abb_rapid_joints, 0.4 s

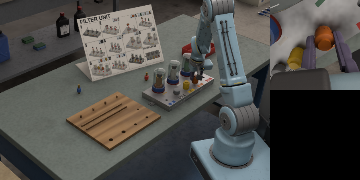R joints 83 30 -15 120 17 24 -31, 24 -467 910, -1 -20 -98, -100 2 1, 28. Torso joints 511. Base. Camera 802 1040 1918, -26 -80 -55, -96 29 4
MoveAbsJ [82.9,30.0,-14.8,120.1,16.5,23.9,-30.6], vmax, fine, tool0;
g_MoveTo 27.6;
Set_torso [511.3];
Set_base [0.0,0.0,0.0];

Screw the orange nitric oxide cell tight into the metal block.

MoveAbsJ [63.0,37.2,-38.7,115.6,23.0,33.7,8.7], vmax, fine, tool0;
g_MoveTo 17.8;
Set_base [-0.1,-0.1,0.0];
